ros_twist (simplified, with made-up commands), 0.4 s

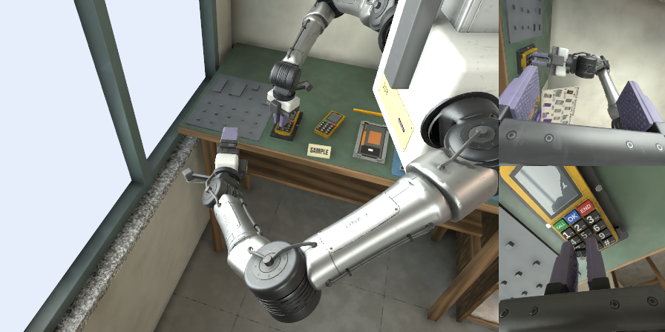R 280 -336 912, 0 0 -100, -69 72 0, 14. L 445 -81 1045, -12 -99 0, 0 0 100, 94. Base. Camera 433 661 1787, -3 -67 -74, -100 4 1

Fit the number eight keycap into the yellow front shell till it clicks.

right_twist: {linear: {x: -0.021, y: 0.013, z: -0.015}, angular: {x: 0.00, y: 0.00, z: 0.88}}
right_gripper: {position: 0.010}
left_twist: {linear: {x: 0.000, y: 0.000, z: 0.000}, angular: {x: 0.00, y: 0.00, z: 0.00}}
left_gripper: {position: 0.094}
cmd_vel: {linear: {x: 0.000, y: 0.000}, angular: {z: 0.000}}
